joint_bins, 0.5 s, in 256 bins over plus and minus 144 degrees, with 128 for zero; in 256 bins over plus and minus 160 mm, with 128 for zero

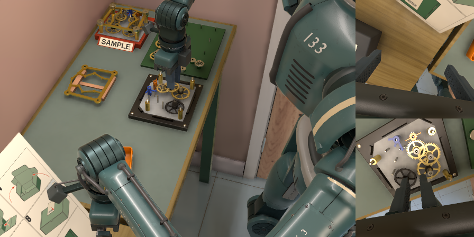R joints 89 62 -116 120 76 -68 89, 355 -260 86, -2 0 -100, -46 -89 1, 18. L joints 57 42 -61 102 67 -100 51, 456 205 137, 0 0 -100, 0 -100 0, 110. Torso joints 501. Base. Camera 331 665 940, 1 -68 -73, -100 -3 1

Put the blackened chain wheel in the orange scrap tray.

126 124 128 128 126 128 133 42 128 128 128 128 128 128 128 255 128 128 128 128
